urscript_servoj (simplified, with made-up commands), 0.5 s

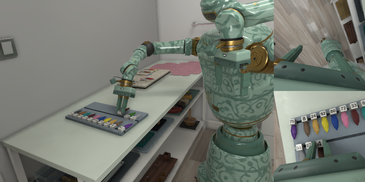R joints 108 31 -104 89 -115 59 8, 649 -89 52, 37 30 -88, 64 -77 1, 22. L joints 28 128 7 132 163 -99 67, 337 334 250, -4 0 -100, 1 -100 0, 110. Torso joints 193. Base. Camera 769 889 490, -20 -92 -33, -96 25 -10
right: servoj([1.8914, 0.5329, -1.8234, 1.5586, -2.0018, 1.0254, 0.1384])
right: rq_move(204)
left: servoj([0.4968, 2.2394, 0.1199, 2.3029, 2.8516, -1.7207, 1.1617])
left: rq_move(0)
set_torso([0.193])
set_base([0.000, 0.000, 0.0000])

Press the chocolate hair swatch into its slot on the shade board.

right: servoj([2.0236, 0.8360, -1.8909, 1.8304, -2.1148, 1.1104, 0.3650])
right: rq_move(255)
left: servoj([0.5025, 2.2406, 0.1187, 2.3021, 2.8559, -1.7241, 1.1612])
set_torso([0.192])
